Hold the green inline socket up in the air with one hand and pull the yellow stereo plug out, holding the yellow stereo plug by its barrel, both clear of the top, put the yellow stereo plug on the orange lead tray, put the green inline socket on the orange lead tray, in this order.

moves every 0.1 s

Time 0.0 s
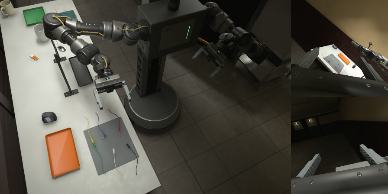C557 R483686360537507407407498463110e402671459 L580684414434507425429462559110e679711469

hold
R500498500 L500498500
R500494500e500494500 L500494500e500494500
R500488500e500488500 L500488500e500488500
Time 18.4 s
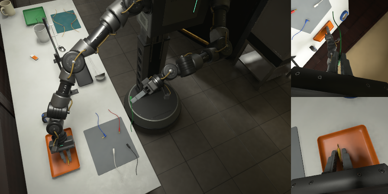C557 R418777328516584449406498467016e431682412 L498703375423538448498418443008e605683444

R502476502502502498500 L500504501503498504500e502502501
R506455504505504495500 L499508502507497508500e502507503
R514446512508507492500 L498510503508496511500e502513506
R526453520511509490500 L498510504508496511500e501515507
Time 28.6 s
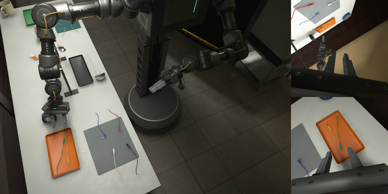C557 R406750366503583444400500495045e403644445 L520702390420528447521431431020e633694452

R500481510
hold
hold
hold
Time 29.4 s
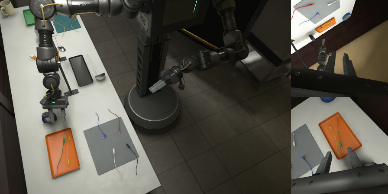C557 R406745368503583444400500495045e402641450 L520702390420529447521431431020e633694452

hold
hold
hold
hold
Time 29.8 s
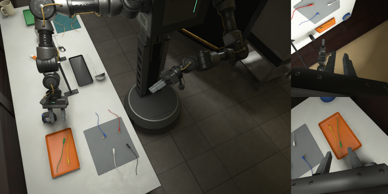C557 R406745368503583444400500495045e402641450 L520702390420529447521431431020e633694452

hold
hold
hold
hold
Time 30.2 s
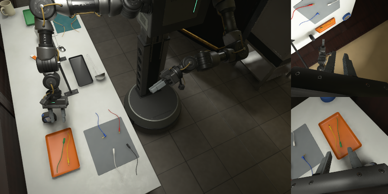C557 R406745368503583444400500495045e402641450 L520702390420529447521431431020e633694452

done
